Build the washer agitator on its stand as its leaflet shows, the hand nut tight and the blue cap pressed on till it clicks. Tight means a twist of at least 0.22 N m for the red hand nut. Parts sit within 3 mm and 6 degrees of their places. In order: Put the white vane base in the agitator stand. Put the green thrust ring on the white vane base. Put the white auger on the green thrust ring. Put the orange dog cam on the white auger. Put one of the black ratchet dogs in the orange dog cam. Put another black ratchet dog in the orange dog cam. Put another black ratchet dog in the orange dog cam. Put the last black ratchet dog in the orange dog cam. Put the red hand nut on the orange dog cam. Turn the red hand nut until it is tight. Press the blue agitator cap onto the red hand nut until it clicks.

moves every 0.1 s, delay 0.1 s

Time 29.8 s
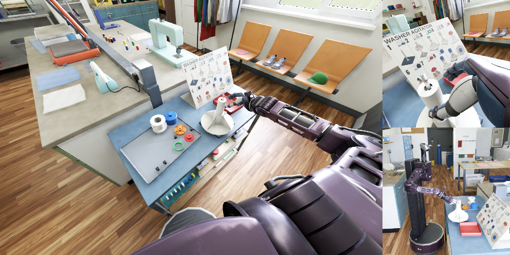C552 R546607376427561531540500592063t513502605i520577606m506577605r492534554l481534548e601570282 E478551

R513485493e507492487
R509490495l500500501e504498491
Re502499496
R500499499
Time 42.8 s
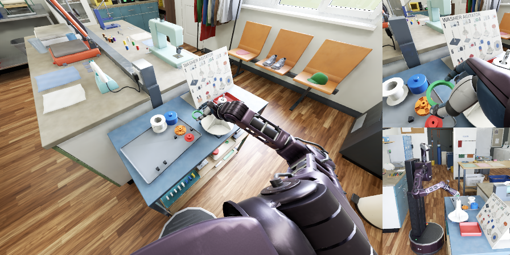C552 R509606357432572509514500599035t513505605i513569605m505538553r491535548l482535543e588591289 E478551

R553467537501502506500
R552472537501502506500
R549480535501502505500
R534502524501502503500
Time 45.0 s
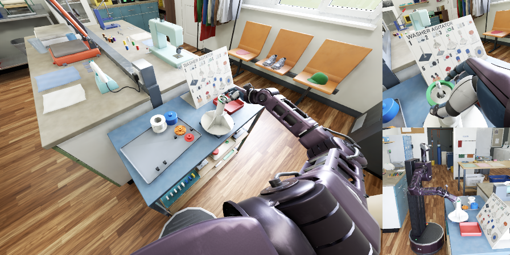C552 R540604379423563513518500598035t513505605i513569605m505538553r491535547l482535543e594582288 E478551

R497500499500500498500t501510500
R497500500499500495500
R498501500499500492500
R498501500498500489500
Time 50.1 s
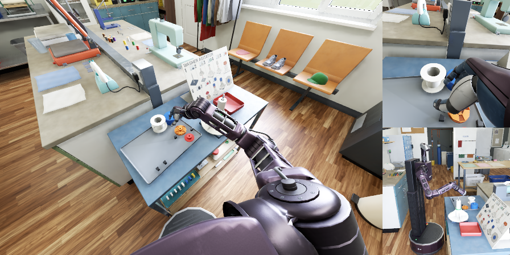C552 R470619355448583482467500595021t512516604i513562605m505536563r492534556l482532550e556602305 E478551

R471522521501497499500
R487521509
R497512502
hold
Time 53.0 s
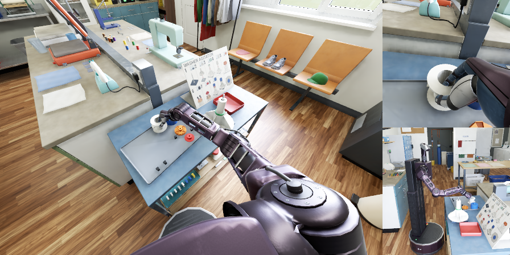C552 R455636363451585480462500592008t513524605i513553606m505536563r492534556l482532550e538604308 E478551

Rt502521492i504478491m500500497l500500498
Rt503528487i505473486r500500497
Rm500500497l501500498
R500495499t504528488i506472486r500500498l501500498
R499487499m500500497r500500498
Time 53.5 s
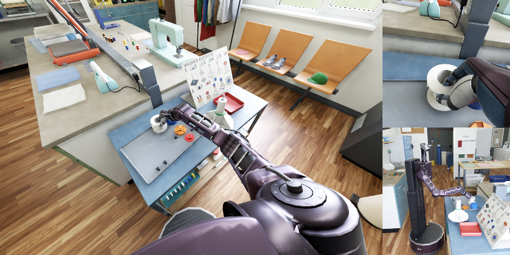C552 R455636363451585480462500592005t512526604i513551605m505536559r492534553l483533548e538604308 E478551

R501473499i505473486r500500498l500500498
R503458499
R508444500500501500500t503528487m500500497r500500498l500500498
R514435500500502501500
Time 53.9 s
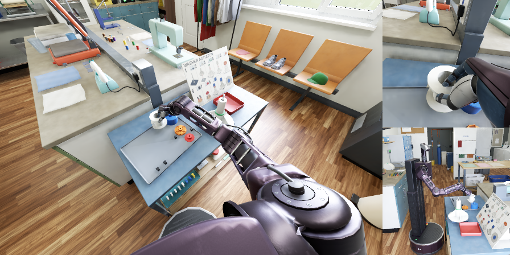C552 R456623363451585480462500593005t513526604i513551605m505536557r492533551l482533545e539602310 E478551

R518430500500503502500e517473516
R521429500500503502500m500501498r500501498l500501499e522463520
R521430500500503501500e528449522
R521429501500503502500e530440520
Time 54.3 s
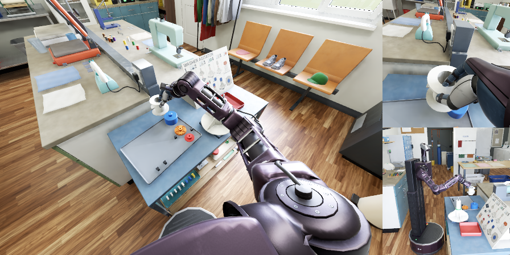C552 R463596364448584482466499594005t513527604i513552605m505537553r492534548l482533544e546591316 E478551

R525430501500504502500e532438513
R531433501500505503500e533443505
R541441501500507503500e537454496
R551453502500508504500i505472486r499501499l500501499e540470488
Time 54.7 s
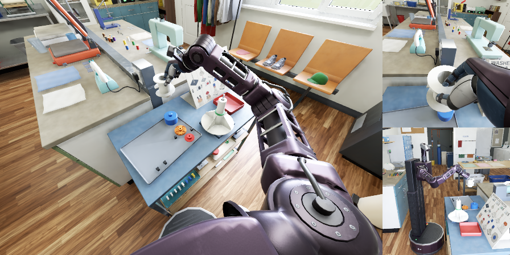C552 R474569365444582486472498596006t513527604i513552605m505538553r492534548l482534544e558567322 E478551

R562469503500510505500
R568486504501511506500
R570502504501512506500
R571512504501512505500
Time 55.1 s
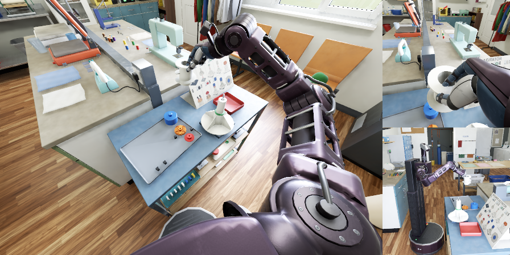C552 R499559367437578495487496599005t513527604i513552605m505538553r491535547l482535543e576560314 E478551

R571516504501512505500
R569517504502512505500
R566521504502512505500
R560525503501511504500
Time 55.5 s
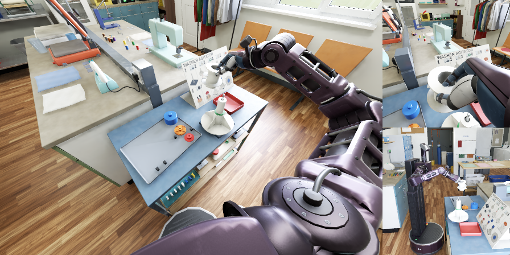C552 R527566369432573508504493600005t513527604i513552605m505538553r491535547l482535543e595558295 E478551

R545530502501508503500
R524534501501505501500
R508534501
R500530500
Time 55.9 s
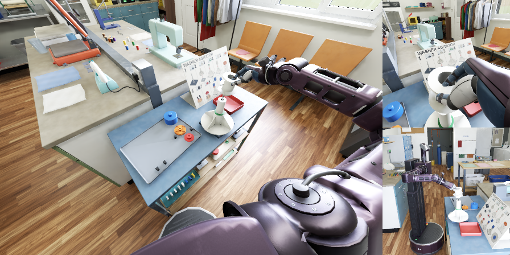C552 R543578371430570515514492599005t513527604i513552605m505538553r491535547l482535543e603550282 E478551

R499522500
hold
R499502499
hold
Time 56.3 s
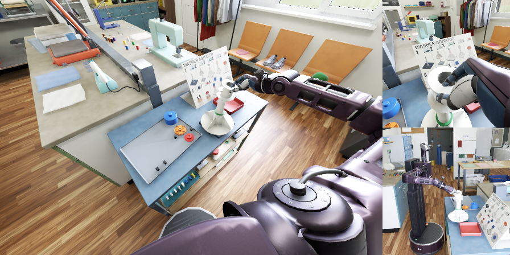C552 R543585371430570515514492599005t513527604i513552605m505538553r491535547l482535543e603551282 E478551

hold
hold
hold
R497499499
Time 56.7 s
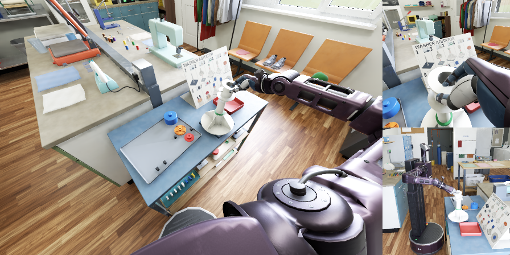C552 R543585371430570515514492599005t513527604i513552605m505538553r491535547l482535543e603551282 E478551

hold
hold
hold
R498500499500500501500
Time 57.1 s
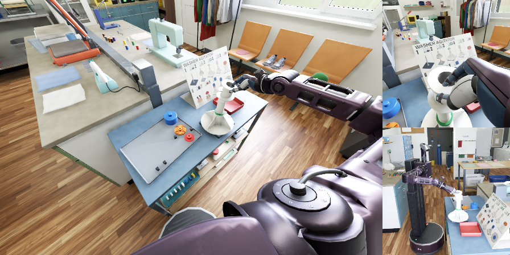C552 R543585371431570515514492599005t513527604i513552605m505538553r491535547l482535543e603551283 E478551

R498501499500500502500
R498503499500500502500
R498503499
R497502499
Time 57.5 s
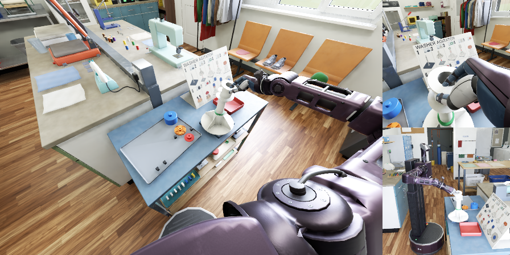C552 R542586371429569515514493599005t513527604i513552605m505538553r491535547l482535543e603551283 E478551

R496500499
R495499500
R494499500
R494499499500500498500
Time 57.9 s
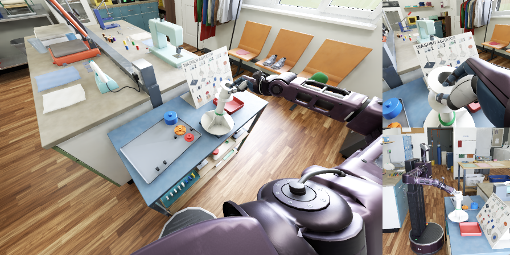C552 R541587371429569515515493599005t513527604i513552605m505538553r491535547l482535543e603552283 E478551

R494500499500500496500
R493500499499500493500
R492501500499500490500
R492502500500500489500
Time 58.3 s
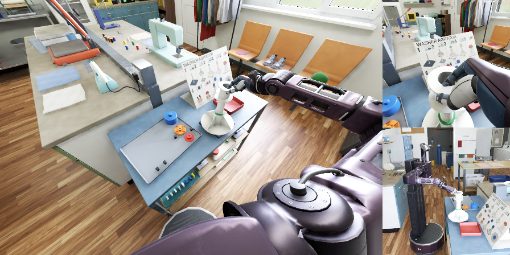C552 R539587371434574515514493599005t513527604i513552605m505538553r491535547l482535543e602553284 E478551

R492503500500500489500
hold
hold
hold
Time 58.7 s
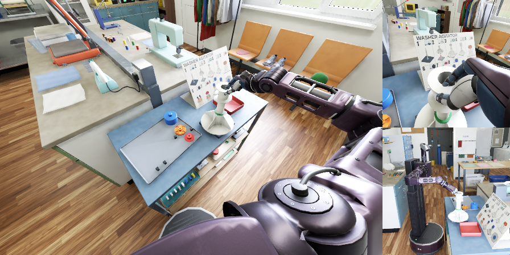C552 R537588371443581514513492599005t513527604i513552605m505538553r491535547l482535543e601556287 E478551

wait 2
R499511499
R499523499
R499532499
R499531500t504527488i506471485r500501500
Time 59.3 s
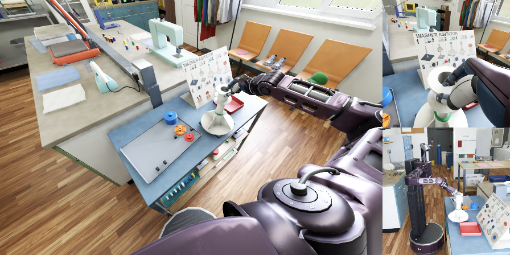C552 R538593371443581514513492599005t513527604i513552605m505538553r491535547l482535543e600557288 E478551

R499526499
R499518499
hold
R499502499500500499500
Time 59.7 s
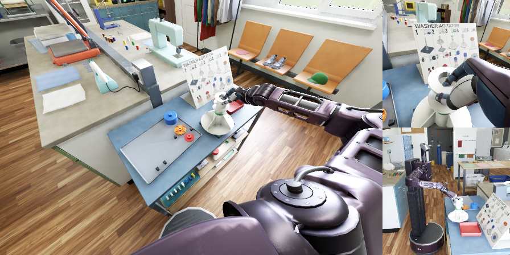C552 R537604371443581514513492599006t514527604i513552605m505538553r491536547l482535543e600559288 E478551

hold
R499500499
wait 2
Rt501521492i504478490
R499500498t500507498i501492498
